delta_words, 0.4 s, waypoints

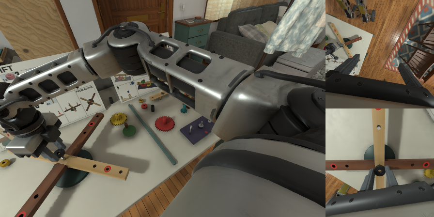R -327 391 213, 0 100 0, 0 0 100, 30. L -499 -45 -157, 0 100 0, -71 0 -71, 110. Base. Head -45 44. Camera 501, 0 69 72, 100 0 0

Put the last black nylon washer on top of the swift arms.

R down 9 near 1 close 30 B500500500 E501500
